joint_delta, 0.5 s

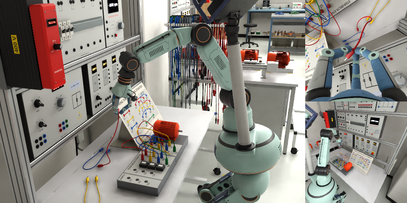R joints -40 17 86 -19 55 15, 465 322 325, 30 3 -95, 80 54 27, 5, tips 0 -21 146, 5 1 146, -5 3 147. Torso joints 219. Base. Camera -168 1511 881, 33 -87 -36, -94 -34 -3

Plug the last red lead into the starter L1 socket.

R440560465423599208509t500517492i477488482m524487481 B500500500
